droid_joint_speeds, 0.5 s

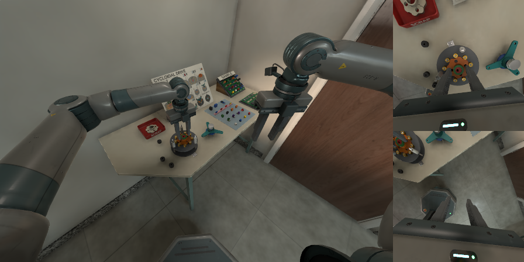R joints 106 56 -84 131 -71 98 -104, 439 -264 1008, 0 0 -100, 0 -100 0, 50. L joints 85 18 -86 92 85 -92 102, 619 30 849, 0 0 -100, 49 -87 0, 44. Torso joints 620. Base. Camera 137 -7 1348, 71 -5 -70, -7 -100 0

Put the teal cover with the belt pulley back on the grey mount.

[0.00, 0.00, 0.00, 0.00, 0.00, 0.00, 0.00, 0.61, 0.11, -0.20, 0.07, -0.27, 0.08, -0.10, -0.06, 0.61, 0.000, 0.000, 0.000, 0.000]
